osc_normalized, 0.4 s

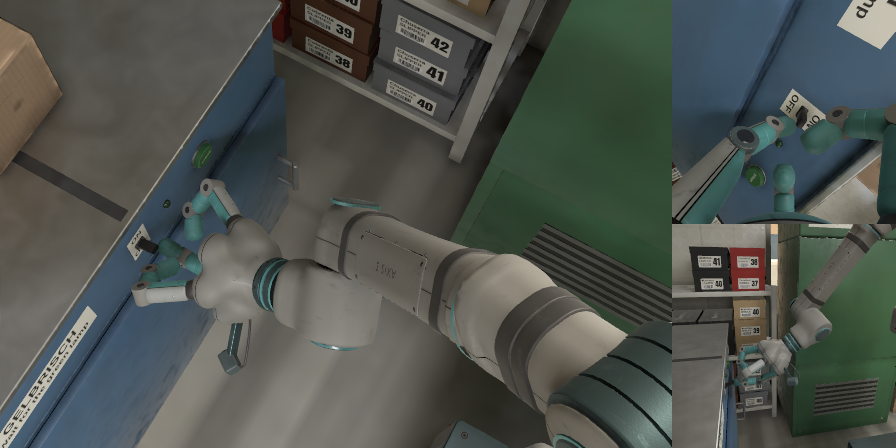R 182 671 682, 0 82 -57, 0 57 82, 21, tips 0 4 176, 25 14 132, -25 14 132. Camera -30 365 1695, 32 13 -94, 49 -87 4

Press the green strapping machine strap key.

[0.408, -0.070, -0.001, 0.000, 0.000, 0.000, 0.78, 0.000, -0.053, 0.033, 0.000, 0.000, 0.000, 0.000, 0.000, 0.000]
